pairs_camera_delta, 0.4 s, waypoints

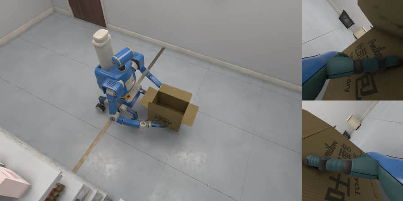R 113 211 1923, 62 -63 48, 75 66 -10, 96, tips 105 -2 82, 25 130 111, 5 139 114. L 209 36 2043, -20 83 -52, -94 -31 -13, 96, tips 105 1 83, 24 -126 113, 5 -137 116. Base. Camera 1959, 0 -56 -83

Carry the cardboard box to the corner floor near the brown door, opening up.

R: position x=+3 y=-8 z=+5 rotation rx=-1.2 ry=-0.9 rz=-0.9 thumb thumb_x=-5 thumb_y=-4 thumb_z=+6 index index_x=+0 index_y=+1 index_z=+0 middle middle_x=-1 middle_y=-5 middle_z=+3 | L: position x=-5 y=+6 z=-4 rotation rx=+1.0 ry=+1.2 rz=+0.7 thumb thumb_x=-4 thumb_y=+3 thumb_z=+5 index index_x=+0 index_y=+2 index_z=+1 middle middle_x=-1 middle_y=+4 middle_z=+2 | base forward=+38 left=+19 turn_left=+1.2
